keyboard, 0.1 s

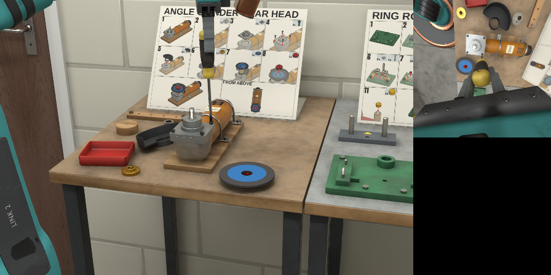R -3 270 1175, 0 100 0, -4 0 100, 31. Camera 532, -1 38 93, 100 3 0

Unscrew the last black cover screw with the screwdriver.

> d1 i1 q12 x9
